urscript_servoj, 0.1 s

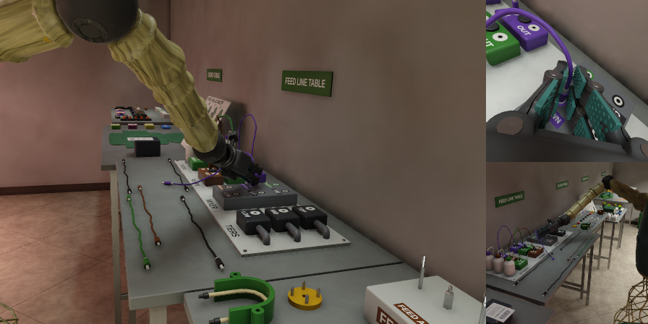R joints 117 54 34 106 -7 19 -64, 878 -328 81, 82 30 -48, 35 -94 0, 11. Torso joints 623. Camera 215 -1279 378, 54 82 -22, 84 -54 4
servoj([2.0453, 0.9422, 0.5930, 1.8504, -0.1192, 0.3381, -1.1158])
rq_move(230)
set_torso([0.623])

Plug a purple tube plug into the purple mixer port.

servoj([2.0454, 0.9416, 0.5932, 1.8498, -0.1185, 0.3373, -1.1151])
rq_move(196)
